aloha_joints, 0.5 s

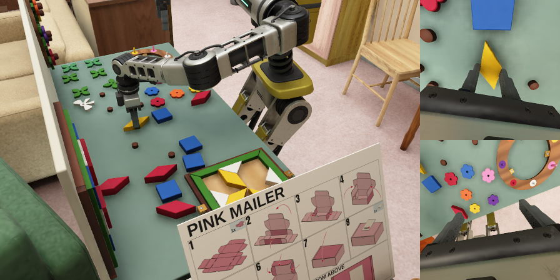R joints 101 51 -81 120 -75 102 -109, 360 -180 251, 0 0 -100, 0 -100 0, 110. L joints 80 20 -97 71 -95 77 55, 519 97 26, -1 0 -100, -6 100 0, 38. Torso joints 401. Base. Camera 516 1053 731, -20 -73 -65, -96 26 0
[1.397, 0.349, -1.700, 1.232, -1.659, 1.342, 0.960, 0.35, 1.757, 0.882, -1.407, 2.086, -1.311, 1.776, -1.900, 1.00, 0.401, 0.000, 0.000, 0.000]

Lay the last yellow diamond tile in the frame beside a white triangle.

[1.469, 0.448, -1.673, 1.392, -1.631, 1.412, 1.013, 0.00, 1.758, 0.881, -1.407, 2.086, -1.311, 1.777, -1.898, 1.00, 0.401, 0.000, 0.000, 0.000]
